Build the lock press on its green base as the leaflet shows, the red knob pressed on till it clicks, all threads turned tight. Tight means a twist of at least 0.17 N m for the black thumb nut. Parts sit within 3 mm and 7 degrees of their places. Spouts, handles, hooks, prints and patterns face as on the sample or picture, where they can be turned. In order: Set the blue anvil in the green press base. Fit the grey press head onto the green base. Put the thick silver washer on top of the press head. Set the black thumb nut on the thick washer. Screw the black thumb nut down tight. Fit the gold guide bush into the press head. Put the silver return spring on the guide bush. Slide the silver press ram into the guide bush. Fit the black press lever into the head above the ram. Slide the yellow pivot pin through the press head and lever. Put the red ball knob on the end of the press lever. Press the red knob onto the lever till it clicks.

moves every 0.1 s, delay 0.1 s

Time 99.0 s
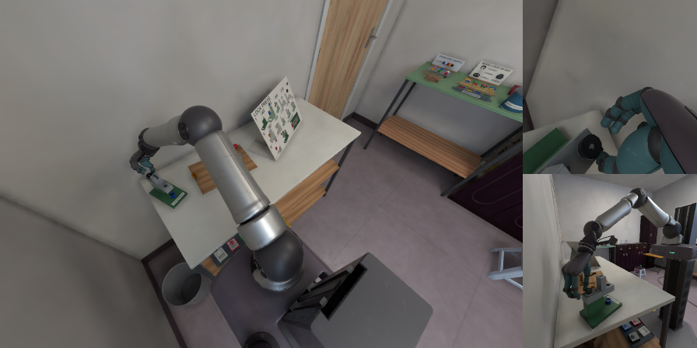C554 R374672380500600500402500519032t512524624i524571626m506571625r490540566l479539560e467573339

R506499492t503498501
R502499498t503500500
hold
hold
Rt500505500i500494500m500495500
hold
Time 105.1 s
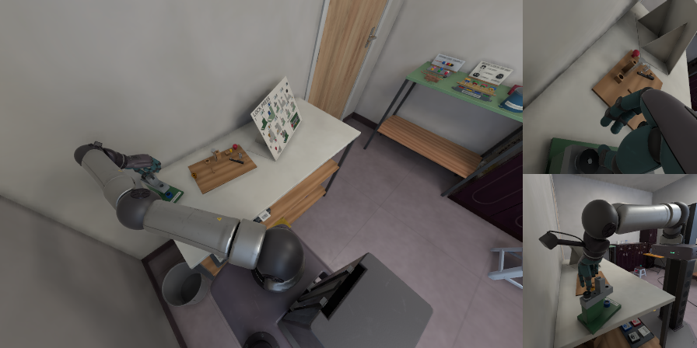C554 R377670379501600500572499569023t514534623i525572626m506571626r490541566l478540559e426607302

Rt506472503
Rt505474501
hold
Rt503483499
Rt502488499
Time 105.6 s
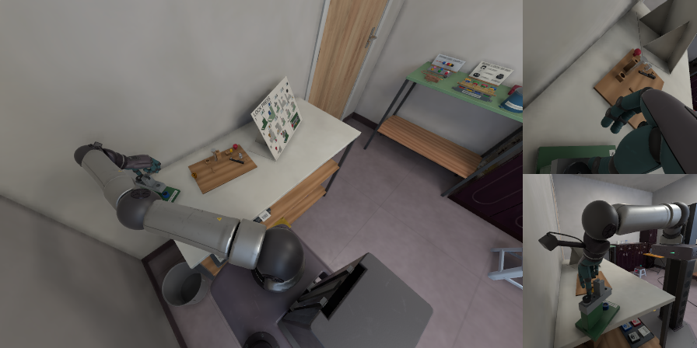C554 R376671379501600499572500569041t518515627i524571625m506571625r490541566l478540559e426608302

Rt500493499
Rt499496499
Rt498499499
R500500499500499500500t497501499
R501499499500489500500t497503499
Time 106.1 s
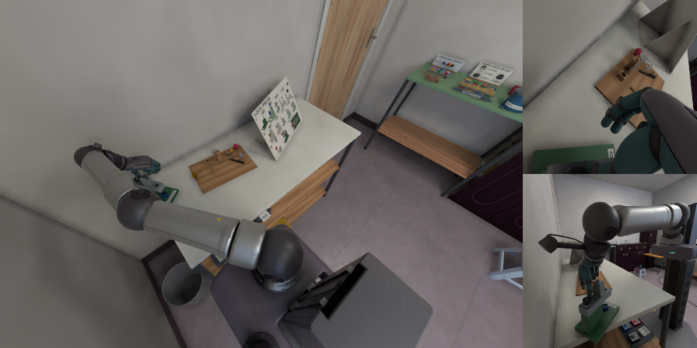C554 R376671378501600500572500569045t518512625i524571625m506571625r490541566l478540559e427608302

R502499500500477500500t497506499
R502498499500464501500t498508500
R502498499500457501500t499508500
R502499499500453500500
R503499500500452500500
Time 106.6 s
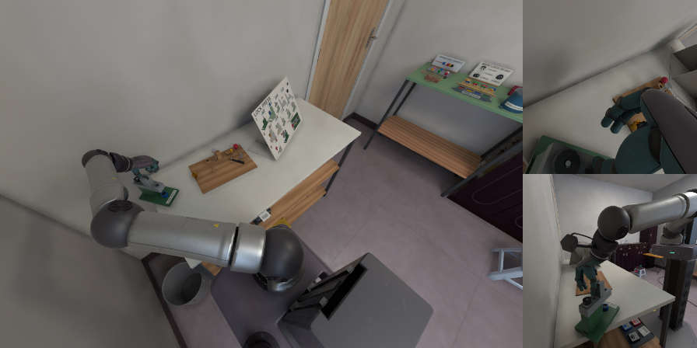C554 R376671378500600499530501595036t517521625i524571625m506571625r490541566l478540559e426595287

R504500500501454500500t498502500
R506500500501458500500t494502499
R506499500501469501500t492501499
Rt491501499
Rt491500500
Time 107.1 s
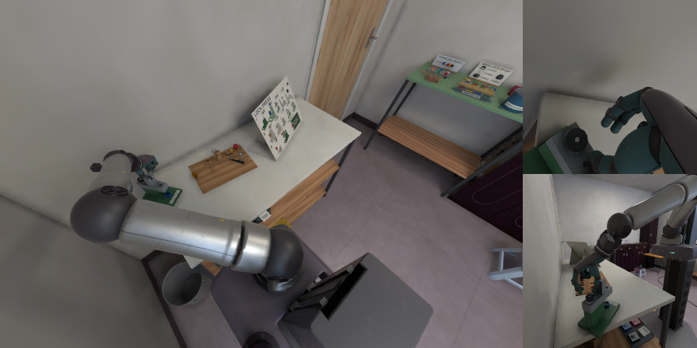C554 R376671378501600499479501598032t519524624i524571625m506571625r490541566l478540559e431581287

Rt492499500
hold
Rt496503500i500496500m500497500
Rt499505500i500495500m500496500
Rt500505500i500495500m500496500
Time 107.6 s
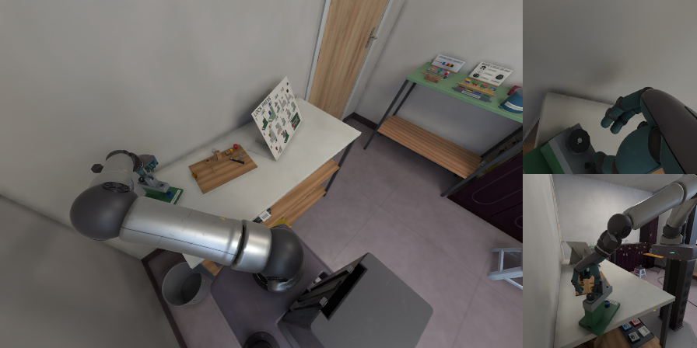C554 R376671378501600500476500597029t515526624i524569626m506570625r490541566l478540559e432579287

Rt500505500i500494500m500496500
Rt500504500i500495500m500496500
Rt499504500i500494500m500496500
Rt499504500i500494500m500496500
Rt500504500i500494500m500496500
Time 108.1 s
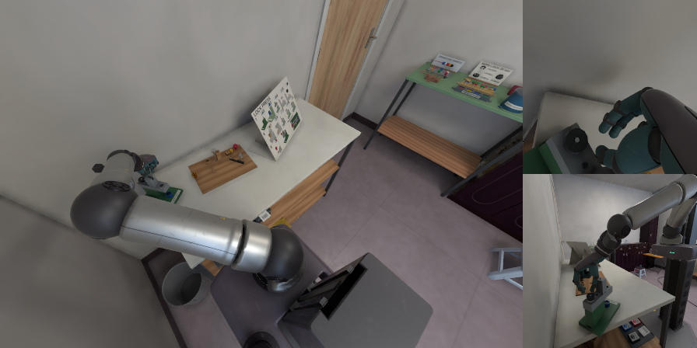C554 R376671378500600500476500597013t515534624i524560626m506563625r490541566l478540559e432579288

Rt500504500i500494500m500496500
Rt500505500i500494500m500496500
R501499500t500505500i500494500m500495500
Rt500505500m500495500
Rt500504500m500495500
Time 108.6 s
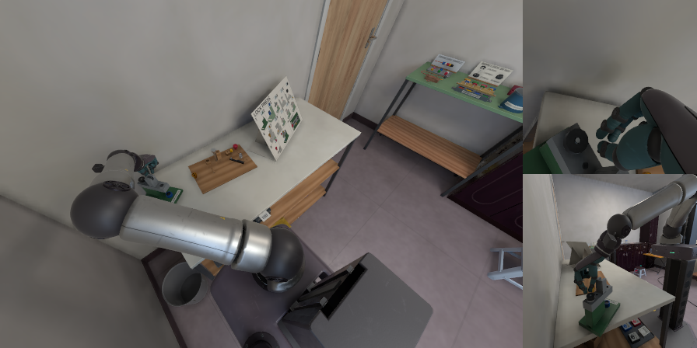C554 R376671378500600500476500597000t515540625i524552626m506557625r490541566l478540559e432579288

Rm500495500
R501499500500501500500t500503499i499498499m500499500
R502499500500510500500t501515494i498492497m499495497r500500498l501500499
R501499500500523500500t503523490i497489495m499491495r500500497l501500497
R501500500500535500500t502516494i498492497m500494497
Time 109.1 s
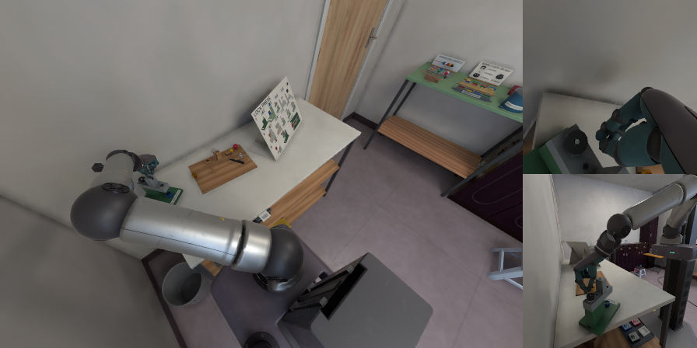C554 R376671378500600499482501598000t515544624i524550626m506552624r490541565l479540559e431580287

R501500500500543500500t501505498i498497498m500499499r500500497
R501499500501547500500t501501500i499499499m501500500r500500497l501500498
R502499500501548499500l500500498
R502499500500546499500i499497499m500499500r500500497
R502500499500542500500i499497500m499499500r499501498l500501499
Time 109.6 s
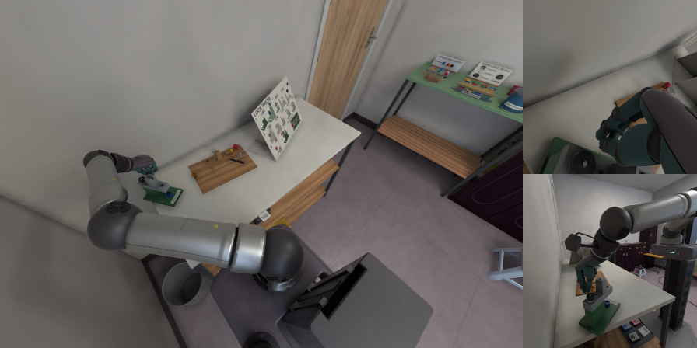C554 R376671378500600500545500589000t515544624i524551625m507553625r490540561l479540555e426597288

R503499500500530500500t500502499
Rr500501500
Rl500500501
R502499499499501500500
Rt501503499
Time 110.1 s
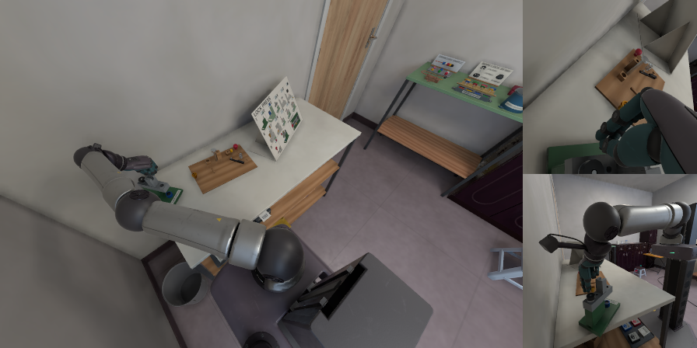C554 R376671378501600500572500570000t514543624i524551626m506553625r490541560l478540555e427607302

hold
hold
Rt501499500i500501500m501503500r500500501
Rt501489501i501511501m501511501r500499503l501499502
Rt500481500i500517500m501517500r500498504l501498503
Rt500481500i500518499m500515500
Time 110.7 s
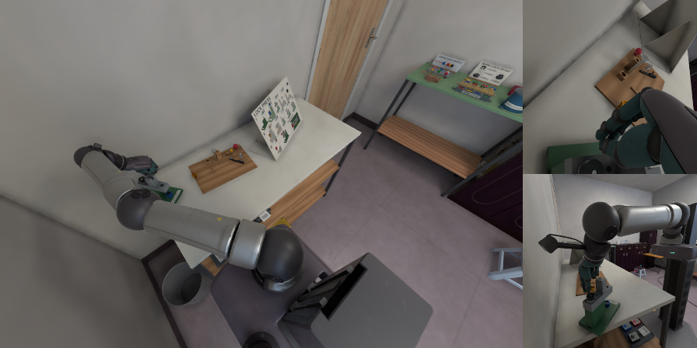C554 R376671378501600499572500569004t515538624i524556626m507559626r490541562l479540556e427608302

Ri499512499r500500502l500500502
Rt500492500r500500502
Rt500492501l500500501
Rt500491501l500500501
Rt500490502
Rt500489502
